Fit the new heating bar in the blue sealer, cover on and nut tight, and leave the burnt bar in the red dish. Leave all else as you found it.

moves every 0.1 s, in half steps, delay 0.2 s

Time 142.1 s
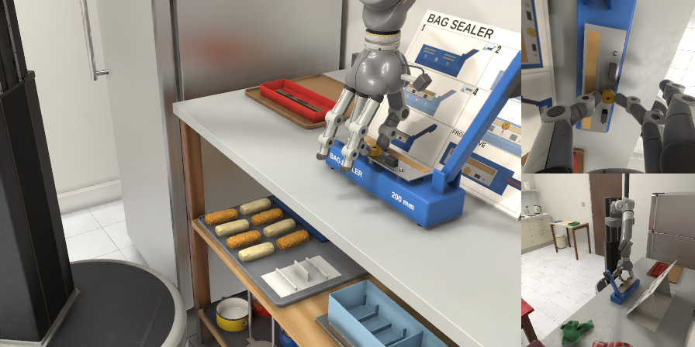C527 R554616499500600500408500460020t500477676i530595676m500521678r470596676e484493542

R502498502500608500500
R502498502500588500500
R502498502498542500500
hold
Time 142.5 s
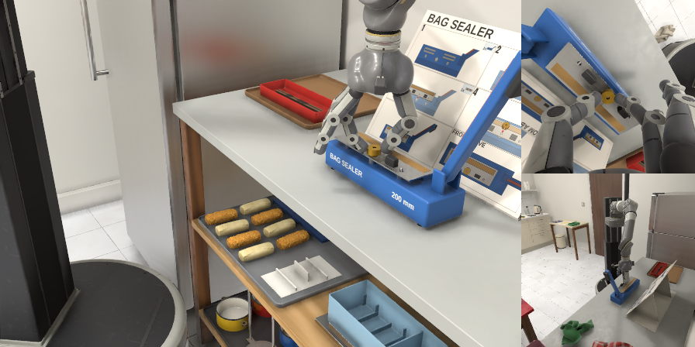C527 R555616499500600501408500540020t500477676i530595676m500521678r470596676e485496548

R500498502500500500500
hold
Rt500505498m500491497r500499500
Rt500501500m500499500r500499500
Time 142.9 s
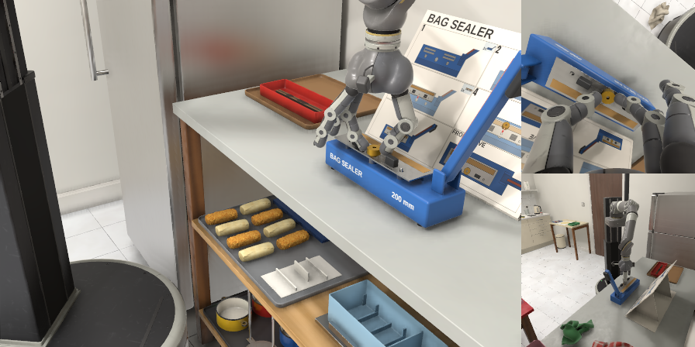C527 R555616499500600500414500551020t500477676i530595676m500520678r470596676e486496548

R500498502500494500500t500499500m500501500r500501500
R500500500500486500500t500497500m500503500r500501500
R500502500500468500500t500496500m500503500
R500502500500436500500t500494500i500507497m500506500r500506497
R498500498500414500500t500496500i500517491m500504500r500517490
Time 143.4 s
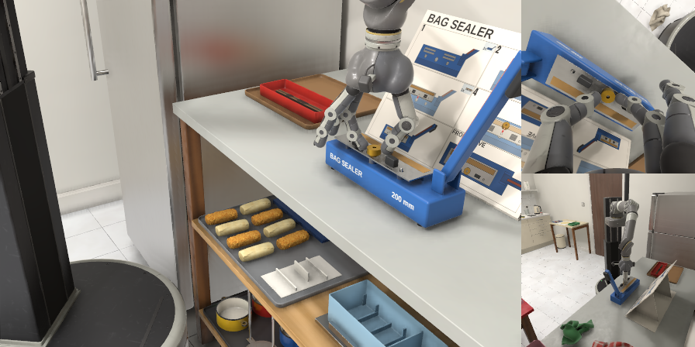C527 R555616499500600500410500543025t500475676i530595676m500523679r470596676e485496548

R498500498500408500500i500520488r500519489
R500500500500406500500i500519487r500518488e492486470
R500500498500406500500r500513490
R500500498500408500500i500508493
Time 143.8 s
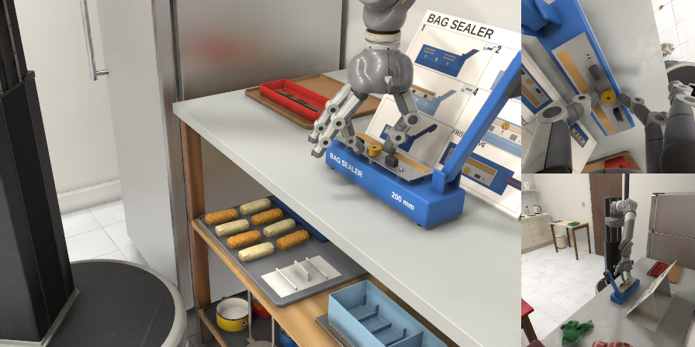C527 R555616499500600500402500479034t500470676i530613667m500527679r470613666e484493542

R500500500500408500500i500504496m500500499r500505496
R500500500500406500500i500504497
R500502500500406500500i500503497r500501499
R500502498500420500500i500504496
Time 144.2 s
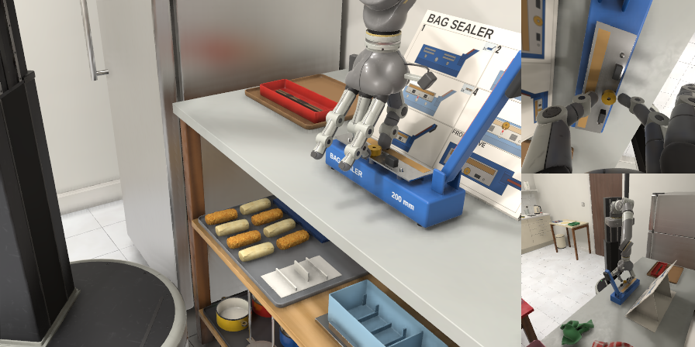C527 R555616499500600500441500419034t500470676i530620661m500527678r470624658e482492537

R500500500502448500500
R498500500502474500500
R500500502500490500500
R500500500
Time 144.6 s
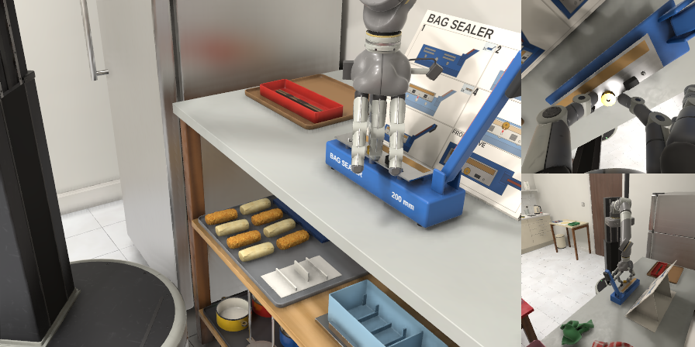C527 R555617499500600500490500401034t500470676i530624657m500527678r470624657e481491533

hold
hold
R498500500500502500500t500505500m500496500
hold
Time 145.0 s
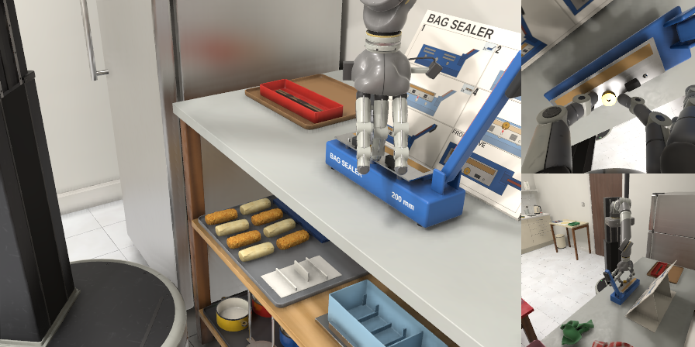C527 R555617499500600500492500400034t500470676i530625657m500527678r470624657e481491534

R500500500500502500500t500505500m500496500
R500500500500504500500t500505500m500496500
R500500500500504500500t500505500m500495500
R500500500500506500500t500501500m500499500
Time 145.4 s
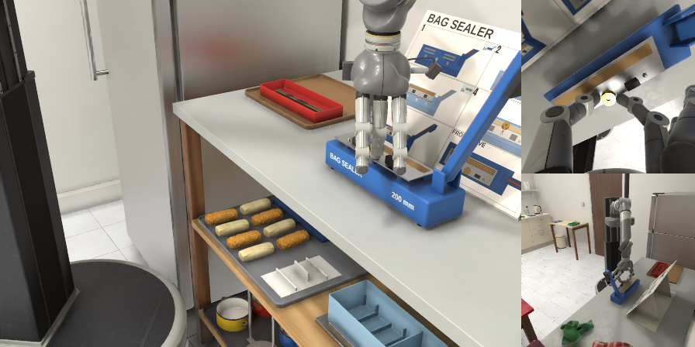C527 R555617499500600500490500401025t500475676i530625657m500524678r470624657e481491534

R500500500500512500500t500511496i500497503m500484494r500497502
R500500500500520500500t500521491i500493506m500468485r500493506
R500500502500536500500t500529485i500493506m500457476r500492506
R500498502500552500500t500528486i500492506m500459477r500492506
